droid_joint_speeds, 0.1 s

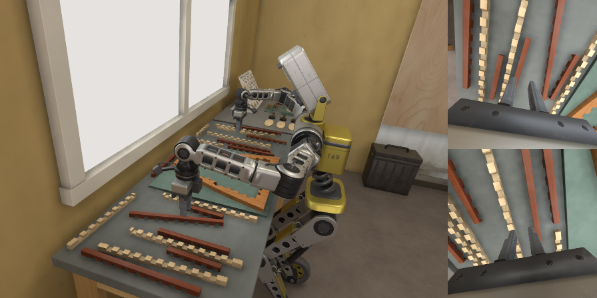R joints 102 61 -94 108 -82 94 -131, 419 -278 88, 0 0 -100, 5 100 0, 24. L joints 132 82 -121 78 -87 102 -3, 378 561 121, 0 -1 -100, 5 -100 1, 25. Torso joints 327. Base. Camera 96 1224 670, 23 -88 -42, -95 -29 8

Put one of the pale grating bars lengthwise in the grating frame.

[-0.16, 0.19, -0.05, -0.13, -0.16, -0.11, -0.31, 0.78, -0.13, -0.01, -0.01, -0.38, -0.03, -0.12, -0.37, 0.77, 0.000, 0.000, 0.000, 0.00]
